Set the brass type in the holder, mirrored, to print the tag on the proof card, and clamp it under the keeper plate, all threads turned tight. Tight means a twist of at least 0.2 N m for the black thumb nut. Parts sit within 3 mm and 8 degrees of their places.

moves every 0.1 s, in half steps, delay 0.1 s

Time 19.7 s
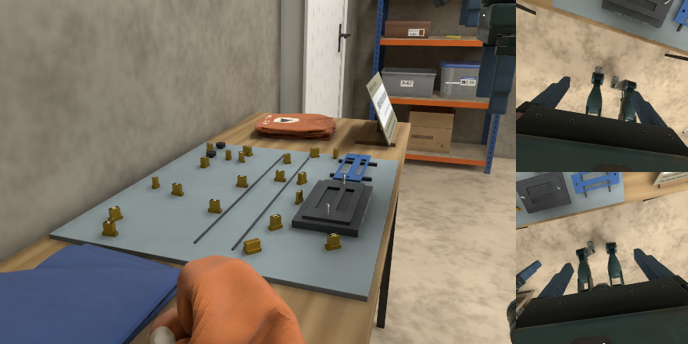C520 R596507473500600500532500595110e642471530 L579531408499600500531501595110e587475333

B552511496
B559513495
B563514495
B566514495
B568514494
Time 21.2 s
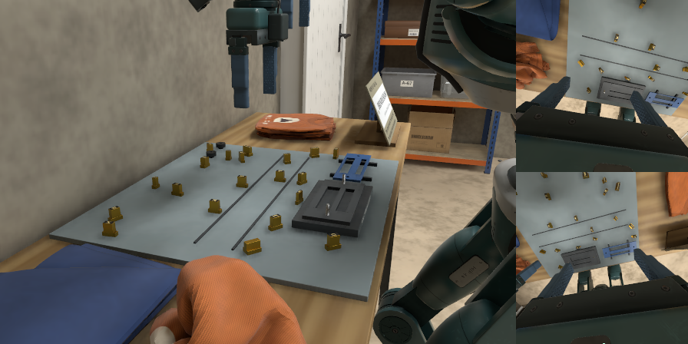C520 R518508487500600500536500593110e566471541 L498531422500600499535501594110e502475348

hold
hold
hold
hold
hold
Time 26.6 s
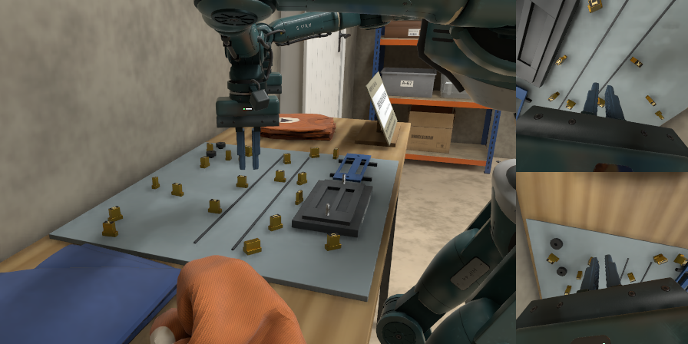C520 R500569532500600500600500504013e572500549 L493569453501600499400501496013e495491382

L467500542e507510542
L484500521
hold
hold
hold
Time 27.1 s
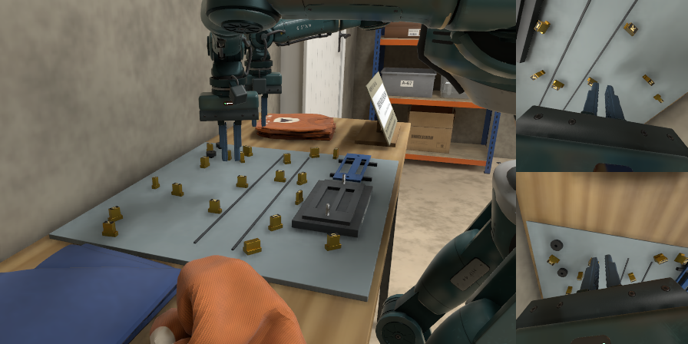C520 R500569532500600500600500504013e572500549 L485569463501600500400501496013e496493392

R508502482500512500500 L488500485
R519502459500526500500 L477500466
R534500430499546498500e506490504 L458500439
R544498407499562498500 L443500416
R551498391500572500500 L434500403
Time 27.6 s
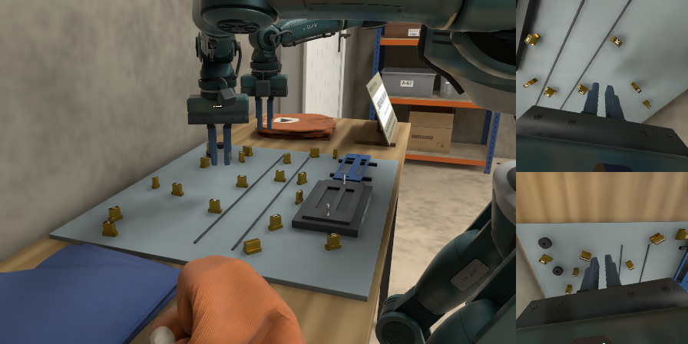C520 R505569522500600500598500480013e572499550 L479569454500600500400500496013e495493386

R554500386500576500500 L432500404
R554502386499576498500 L440500413
R553502389499576498500 L449500425e504494447
R548500399500570500500 L463500447
R540500413498560501500 L477500466
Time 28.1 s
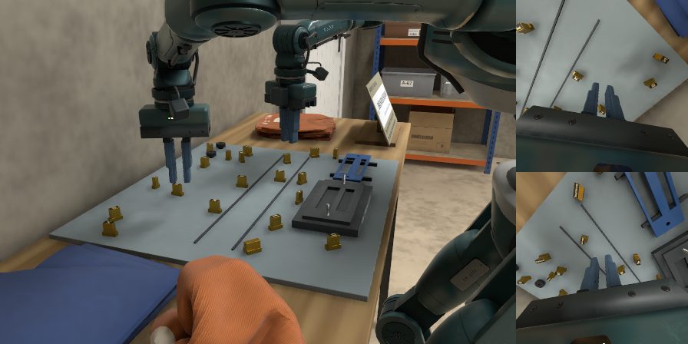C520 R518569493500600501566500425013e569499547 L464569432501600500400501496013e495493368

R530502438497542499500 L490504485
R518498461499528498500
R510500481500514500500
hold
R500500500
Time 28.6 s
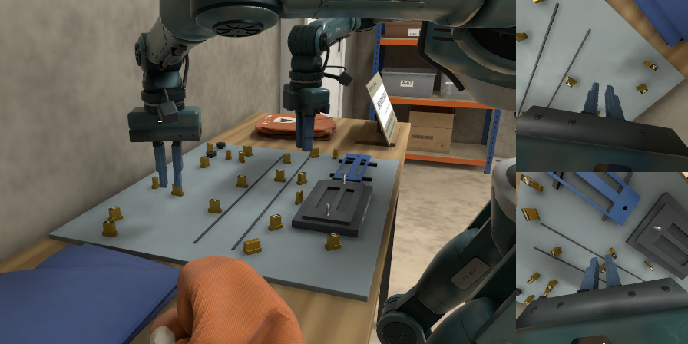C520 R524569481500600500542500409013e563501543 L462569429501600500400501496013e495493366

hold
hold
hold
R481500507500478500500 L519500487501518502500
R459500515500452500500 L541500468501538502500
R434500522500424500500 L572500441500564500500
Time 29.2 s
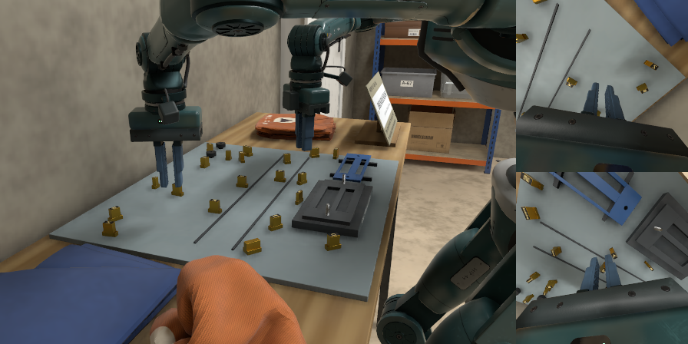C520 R523569482500600500547500412013e563500543 L463569428500600500400500501013e495493364

R419500528500406500526 L593500423500586500518
R412500533500396500500 L607500414500598500500
R410498533501394502500 L607504414500598500500e544492405
R410500533499394503500 L591514428497586499500
R410500533499394503500 L569526445497568499500
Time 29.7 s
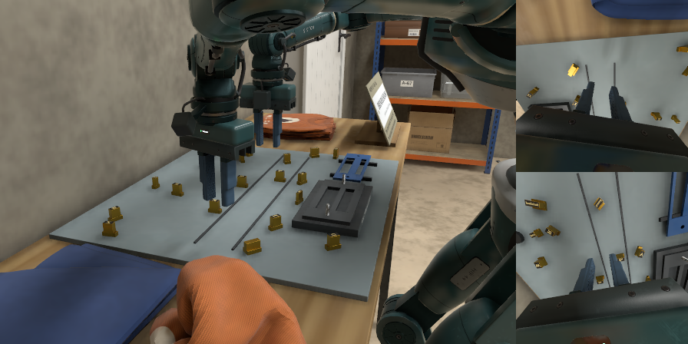C520 R502569489500600500596500472032e557500538 L486569410499600501426499567031e503491340

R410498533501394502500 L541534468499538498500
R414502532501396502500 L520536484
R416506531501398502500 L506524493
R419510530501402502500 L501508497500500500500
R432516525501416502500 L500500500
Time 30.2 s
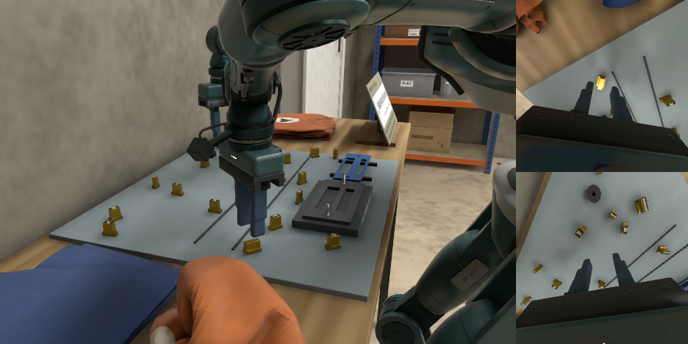C520 R480569498500600499580500560039e548502526 L496577402500600500451500587031e507494333

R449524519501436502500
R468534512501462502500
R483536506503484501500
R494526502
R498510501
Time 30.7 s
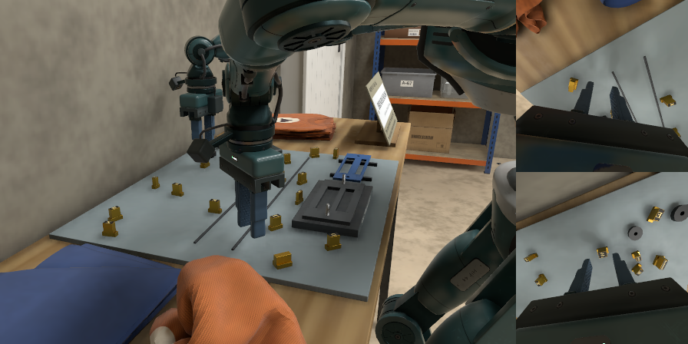C520 R468576502500600500543500590039e541507512 L496577402500600500451500587031e507494333

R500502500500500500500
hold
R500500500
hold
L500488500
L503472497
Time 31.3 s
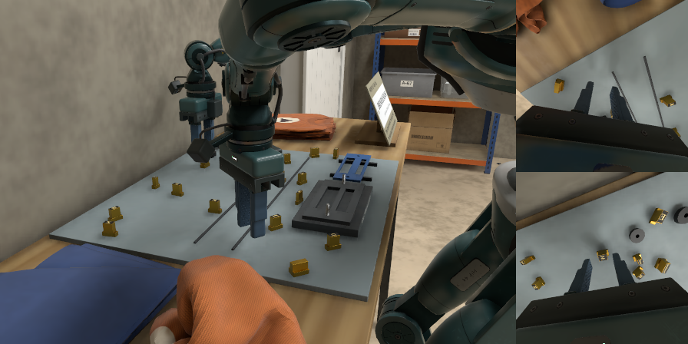C520 R468577502500600500543500591039e541508511 L496577402500600500451500587031e507494333

L524466478500506500500
L551472453500514500500
L560496444498516501500e546502445
L555520452500516500500e540506453
L536532470499510498500
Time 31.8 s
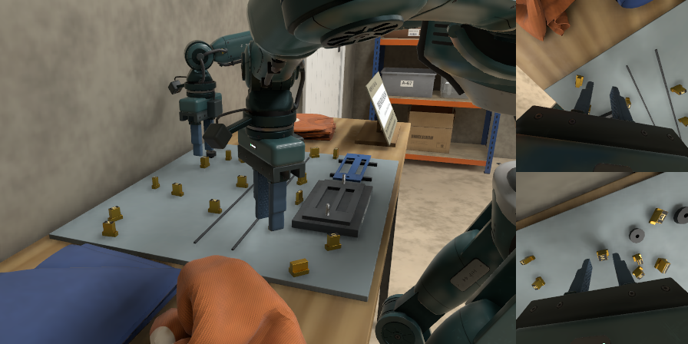C520 R468577502500600500543500590039e541507511 L505571394499600500457500590031e514492324

L518530485
L505520496
hold
hold
hold
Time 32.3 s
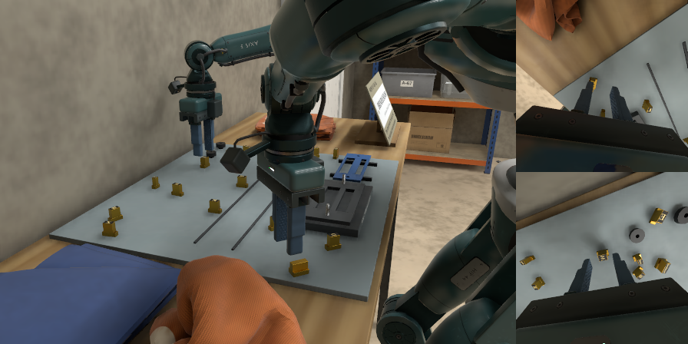C520 R468577502500600500543500591039e541507511 L509577390500600500461500592031e517494321

hold
L500482500
L501468497
L514478486500498500500
L526502478500494500500
L521520482
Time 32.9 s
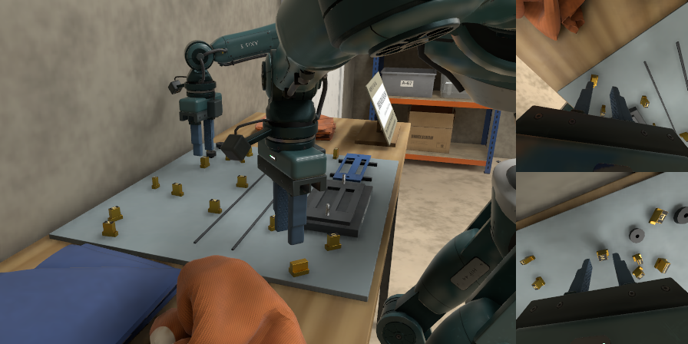C520 R468577502500600500543500591039e541507511 L510573389500600500461500592031e519493319

L510526492
L504518499
hold
hold
hold
hold
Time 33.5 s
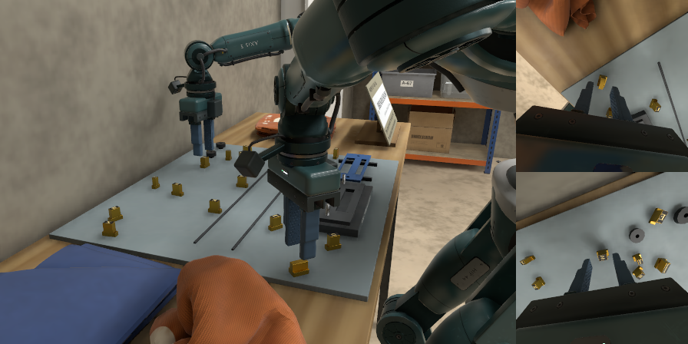C520 R468577502500600500543500590039e541507511 L513577387500600500459500591031e521495317

L498510501500500500487
L498522501
L500528500500502500500
L500526500
L500518500500502500500
L500512500
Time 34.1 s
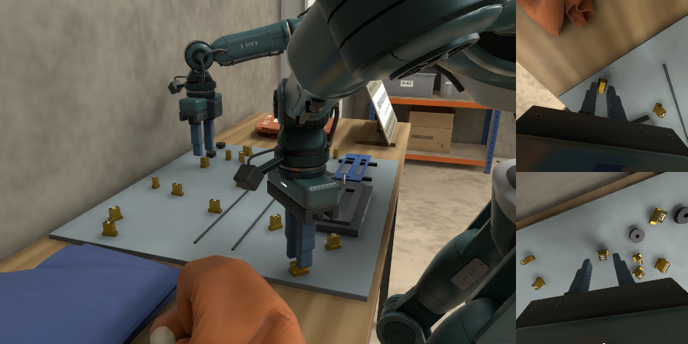C520 R468577502500600500543500590039e541507511 L513582387500600500460500592018e520497318

hold
L500502500500500500489
hold
hold
hold
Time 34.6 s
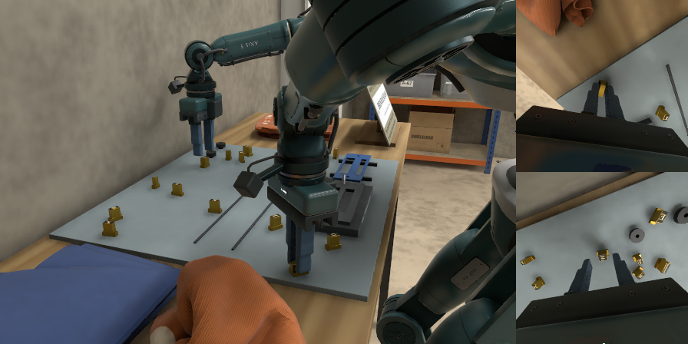C520 R468577502500600500543500591039e541507511 L513583387500600500460500592009e519497319

hold
L500500500500500500497
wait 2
L500478500
L500454504
Re501500502 L500434528500488500500e489474510
L502430557500476500500
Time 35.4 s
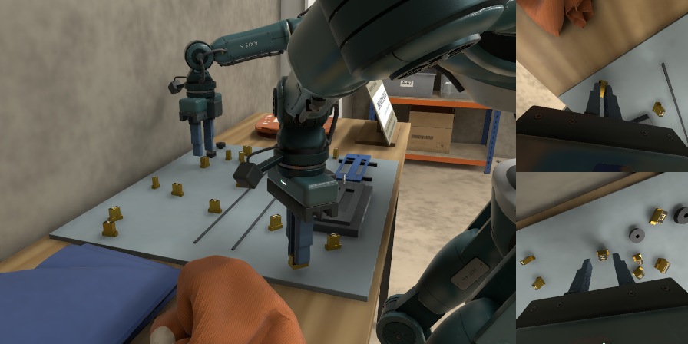C520 R468577502500600500543500591039e541507511 L513579387500600500460500592008e520496318

L500448592500466500500
L505476618499462498500
L516494629499458498500
L529500630500456500500e428502644
L549500621500456500500e446506644
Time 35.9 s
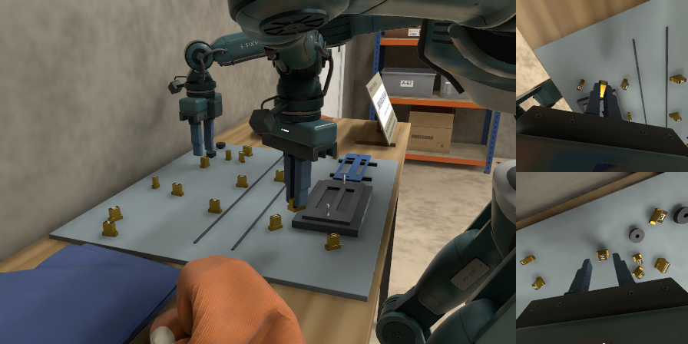C520 R468577502500600500543500590039e541507511 L514568411500600499435501576008e503491340

L569500611500458500500e463512642
L586502600502458499500e479516640
L593504589502458499500
L585514573502462499500
L568528558500470500500
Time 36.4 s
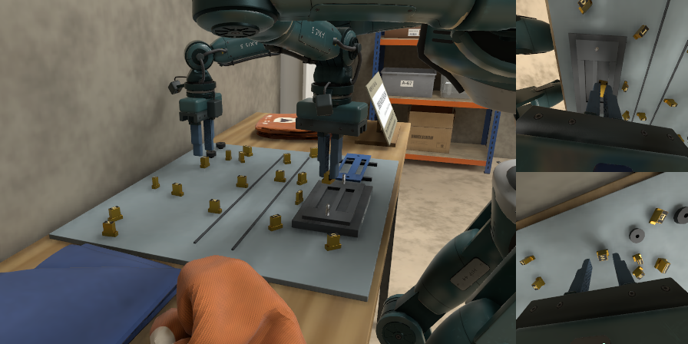C520 R468577502500600500543500590039e541507511 L532569439500600499412500547008e494494378

L540536532500484500500
L515536512
L500522500
hold
hold
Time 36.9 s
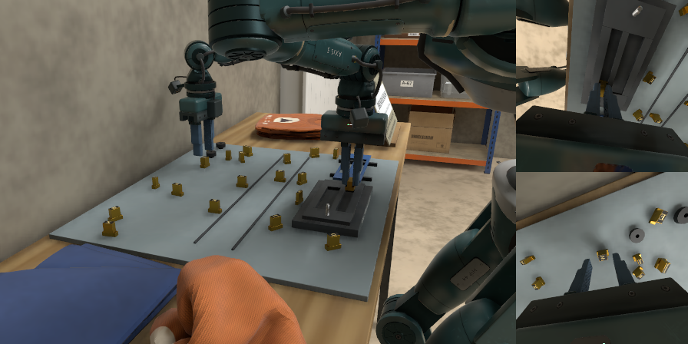C520 R468577502500600500543500591039e541507511 L542576447500600499406500535008e496501391

hold
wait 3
L498500501
L499502503
L500506504
L499508503
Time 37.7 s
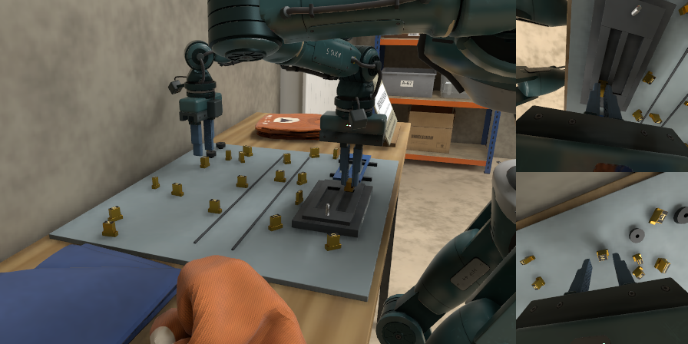C520 R468577502500600500543500590039e541507511 L541576447500600500406500535008e496501391

L498510501
L500510500
L500500500
hold
hold
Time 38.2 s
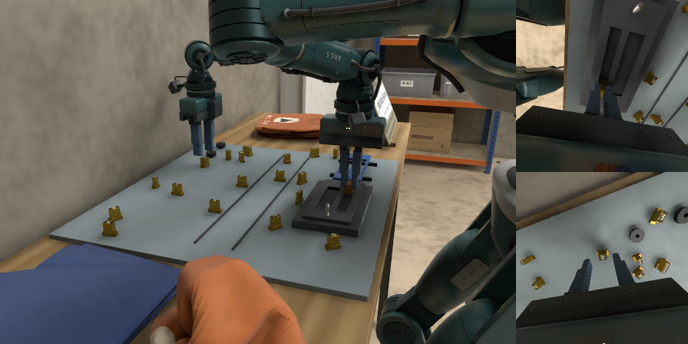C520 R468577502500600500543500590039e541507511 L541578447500600500406500535008e496502391

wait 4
L502500499
hold
L502502499
hold
L503502501
L501504502
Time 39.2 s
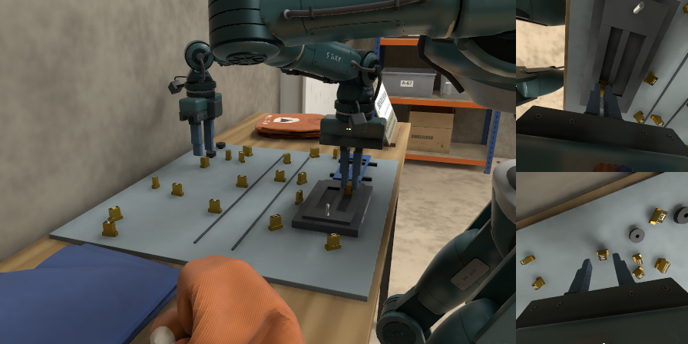C520 R468577502500600500543500591039e541507511 L541578447500600500406500535008e496503391

L500506500
L499508498
L500506500
hold
hold
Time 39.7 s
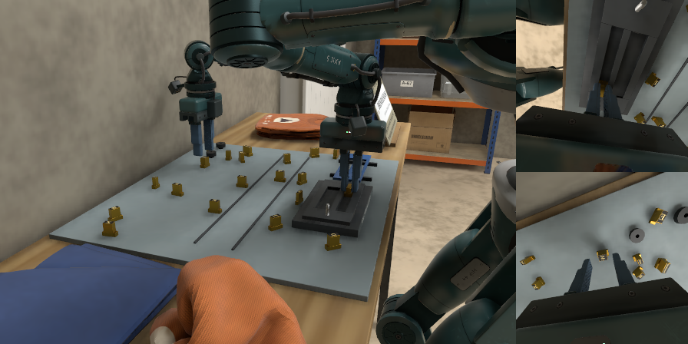C520 R468577502500600500543500590039e541507511 L541579447500600500406500535008e496503391

R500502500500500500487
R500508500
R501518502 L501500502
R501522502 L501500504
R500522500
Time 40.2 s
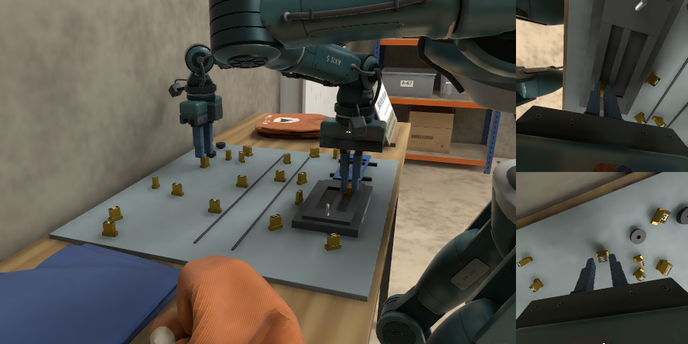C520 R468580502500600500542500591026e541508511 L542579447500600500406500535008e496504392

R500516500
R500512500
hold
R500502500500500500487 L501500502502500499509
hold
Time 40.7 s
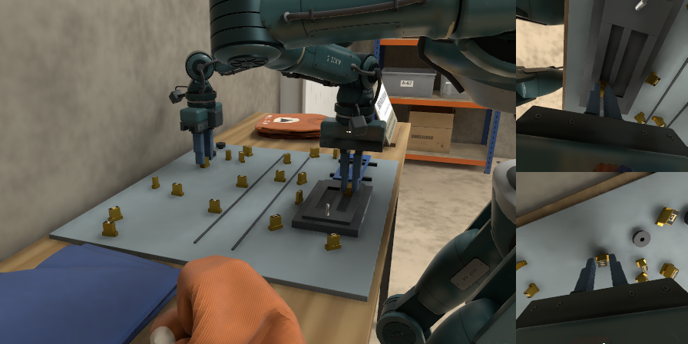C520 R468583502500600500543500591026e540510509 L542579447500600499406500535009e496504392

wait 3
R500500500500500500495
hold
hold
L500476500
L497454499500502500500
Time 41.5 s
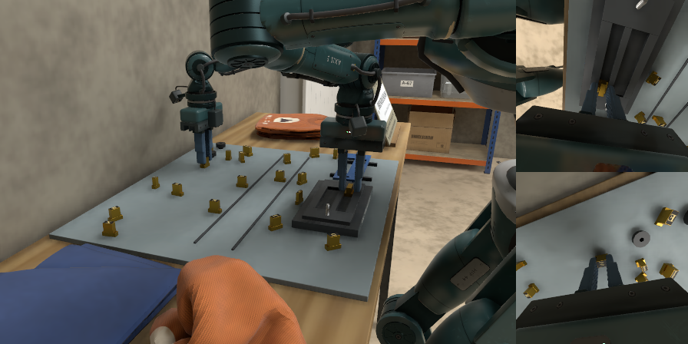C520 R468583503500600500543500590016e540510509 L542579448500600500406500535017e496504392

L481446488500516500500
L459456475500536500522
L429472458501562502500
R499498498 L407488445501582502500
R499480498 L395498436500592500500
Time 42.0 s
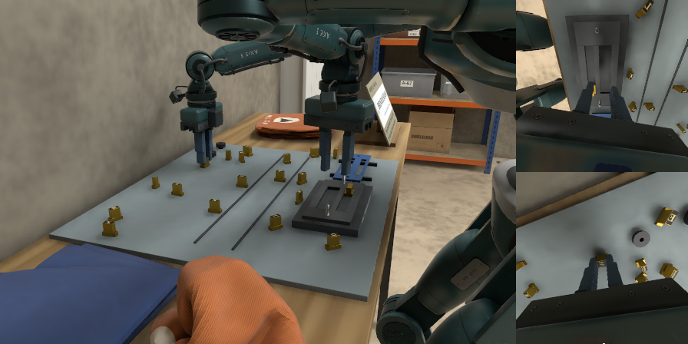C520 R468583503500600500543500590016e540510509 L531568441500600500422499562034e494495382

R501458497 L391500436500594500500
R512442487500510500500 L393500435501594502500
R531438467500526500500 L395500436499592503500e519484418
R548446446500540500500 L396500438499590503500e520488433
R567468426499550498500 L397498440501590502500e521492441
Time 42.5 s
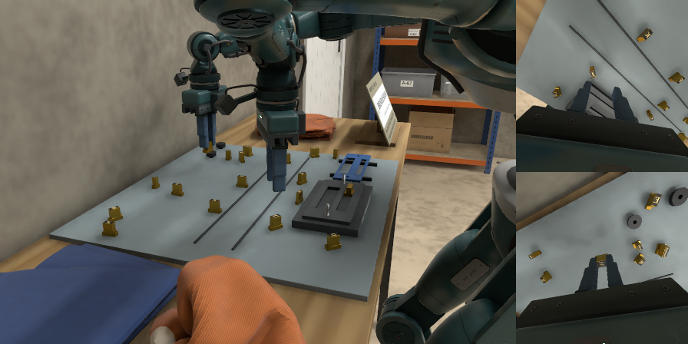C520 R472571498500600501553500585016e542504516 L504568425500600500492500600039e497491355

R577488410499556498500 L398500438501592502500e520496450
R587498400499560498500 L401502439499590503500
R591500394499562498500 L407500445499582503500
R594502391499564498500 L429500458498564501500
R595502388499566498500 L454500472500544500500
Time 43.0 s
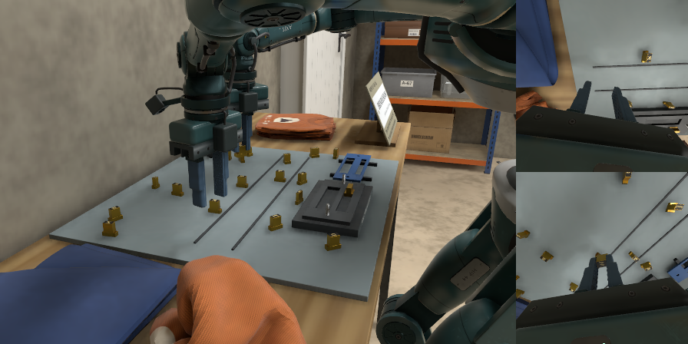C520 R493568473500600501588500548016e546500524 L479568409500600500563500578039e502490343

R596500390497566499500 L478500487500522500500
R594500391497566499500
R592500391499566498500
R591504394499564498500 L500500500
R580512406500556500500
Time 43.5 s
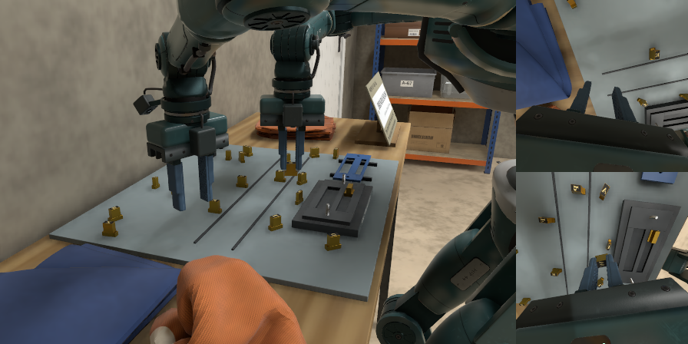C520 R517568445500600500600500492016e542501516 L475568407500600500573500568039e502491341

R566524424500546500500
R539536456499528498500
R515538484
R501526497
hold
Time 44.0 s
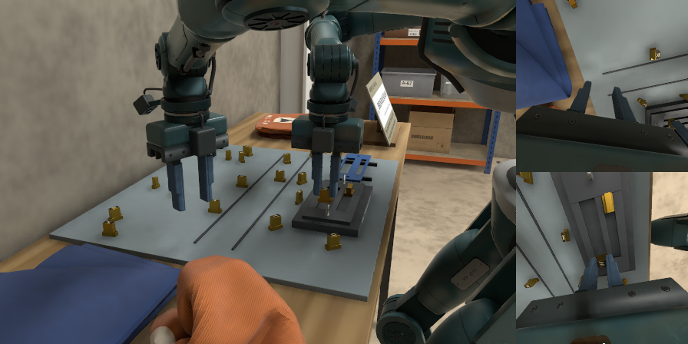C520 R528575431500600500594499465016e538507504 L474568407500600500573500569039e502491341

hold
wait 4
R498500501
R496502500
R495504498
R497508499
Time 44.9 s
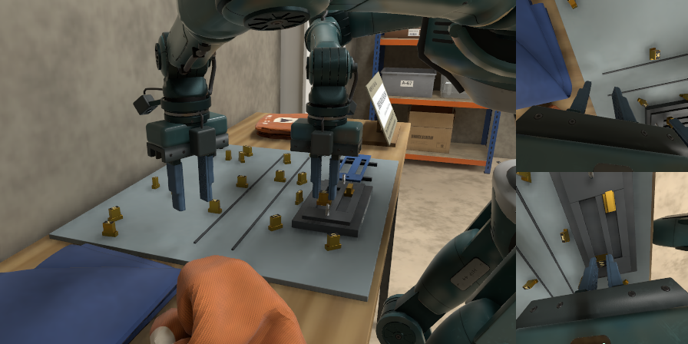C520 R527576431500600500594500465016e539508504 L474568407500600500573500569039e502490341

R500510500
R500510500
R500510500
R500510500
R500510500
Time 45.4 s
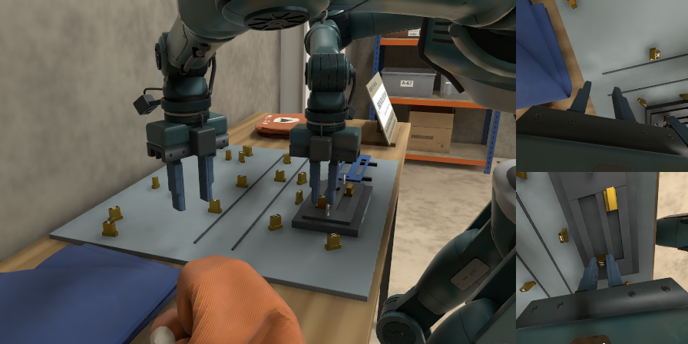C520 R527578431500600500594499466016e539509504 L474568407500600500573500569039e502490341

R500500500
hold
hold
hold
hold
hold
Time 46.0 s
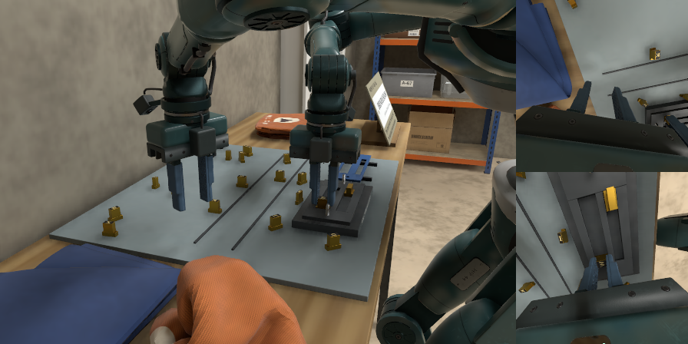C520 R527579431500600500594499466016e539509504 L475568407500600500573500569039e502491341

R499500498
R499500496
hold
R499500496500502500510
R499500498500502500509
hold
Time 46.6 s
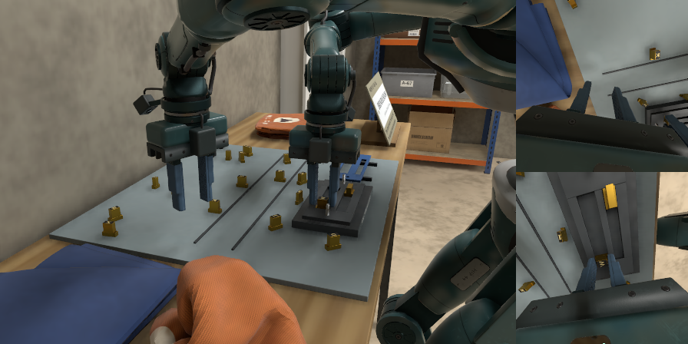C520 R527579431500600500594499465025e538509503 L474568407500600500573500569039e502490341

hold
R500496500
R500476504
R501456515500504500500
R504458558501518502500
R510474607500532500506
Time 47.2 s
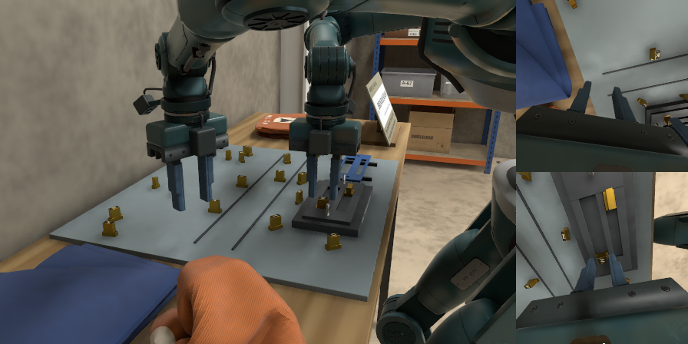C520 R527574432500600500593500464025e538507505 L474568407500600500573500569039e502490341

R510488637500540500500
R511496645500542500500
R513500644502542499500
R513500644501542497500
R513500644500542500500
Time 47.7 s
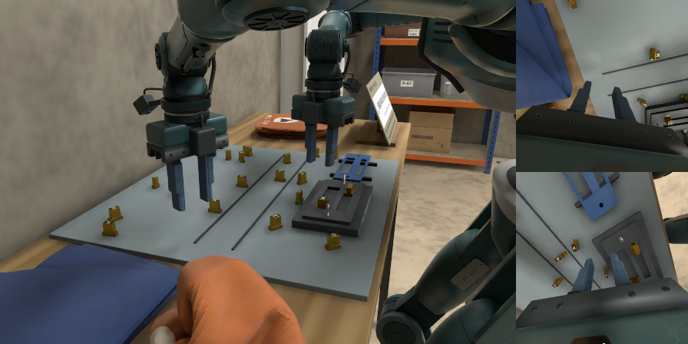C520 R530570464499600499576500435031e554503534 L474568407500600500573500569039e502491341

R511500645500542500500
R511502645502542499500e613482569
R510502643502542499500
R513510632502540499500
R510522614500536500500
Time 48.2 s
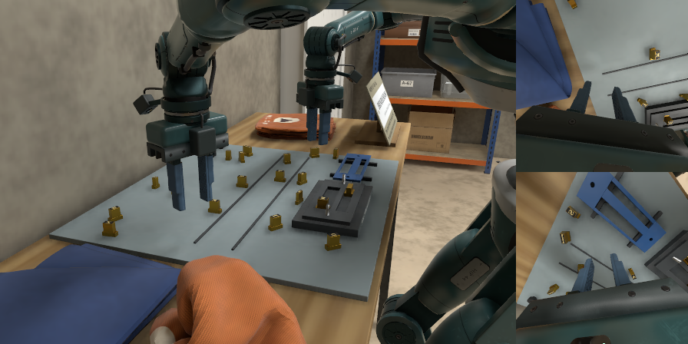C520 R533571502500600500547500412031e584500555 L474568407500600500573500569039e502490341

R507532576500522500500
R504534539502510499500
R500522513
R499508503
R498500501500500500500
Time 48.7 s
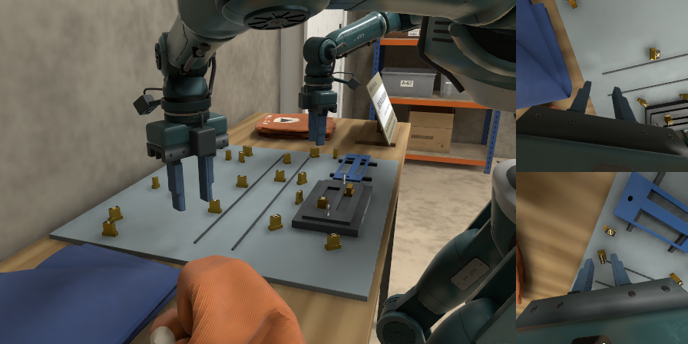C520 R535577519500600500530500405031e596501559 L474568407500600500573500569039e502490341

hold
hold
hold
R499508498500500500487
R499516498
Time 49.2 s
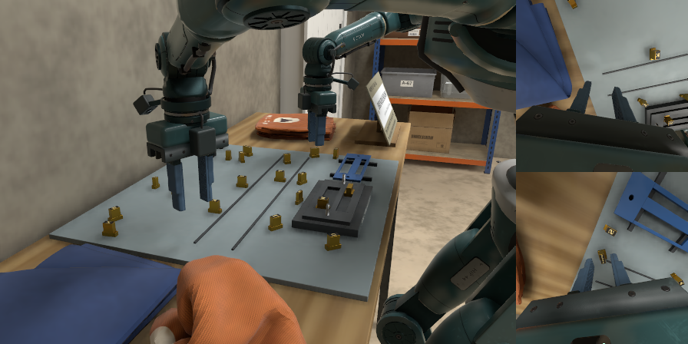C520 R535577519500600500530500405030e595501559 L474568407500600500573500569039e502490341

R500522500
R502522499500498500500
R502516499
R500510500
hold
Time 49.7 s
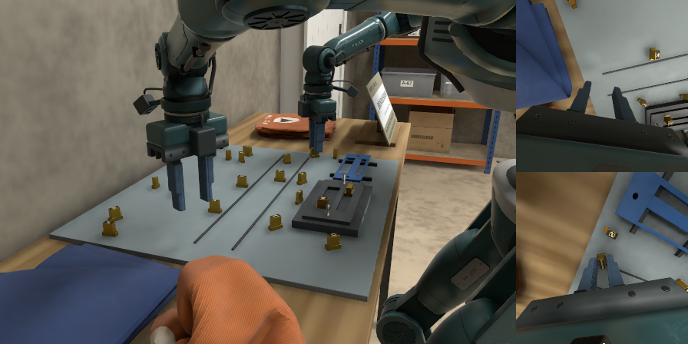C520 R535582519500600500531500405018e595503558 L474568407500600500573500569039e502490341

R500502500500500500489
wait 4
R500500500500500500497
hold
hold
R499474498
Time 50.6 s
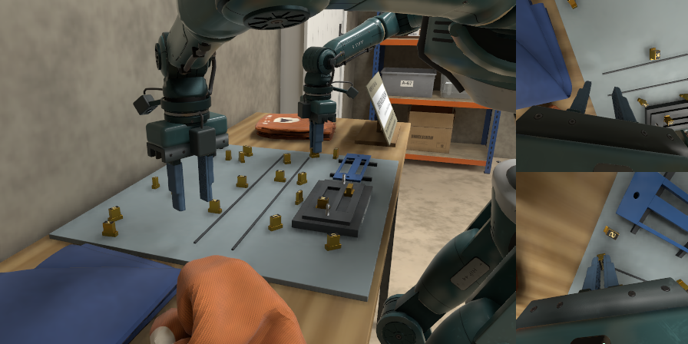C520 R535582519500600500531500405008e594504558 L474568407500600500573500569039e502490341

R500448496500496500500
R500442489500476500500
R502452478500450500500e494478500
R502462459500420500500e480480497
R504472441500400500500e465482492
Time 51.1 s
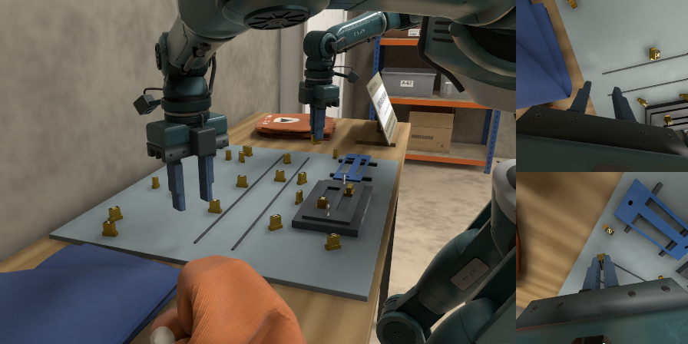C520 R535572517500600500547500412008e595500559 L475568407500600500573500569039e502490341

R505484428500390500500
R506492423500388500500
R506498423500388500500
R504500424500388500500
R504500424500388500500e439494474
